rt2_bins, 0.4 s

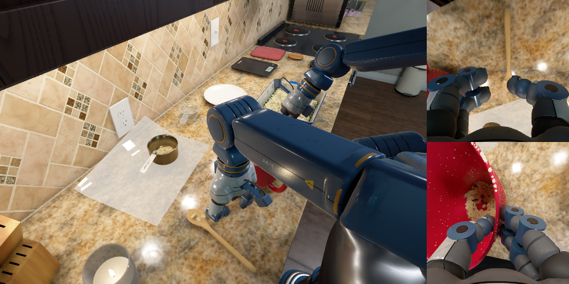R 165 430 1058, -31 41 -86, 92 -9 -38, 1, tips 0 -13 116, 15 11 120, -15 11 120. L -147 422 1044, 0 -4 -100, -96 28 -1, 22, tips 0 23 108, 15 -22 109, -15 -21 109. Camera -435 306 1491, 65 37 -66, 50 -86 1

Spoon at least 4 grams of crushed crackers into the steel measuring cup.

0 128 128 128 128 128 128 255 128 128 128 128 128 128 128 128 128 105 124 74 135 125 132 207 128 128 128 128 128 128 128 128 128
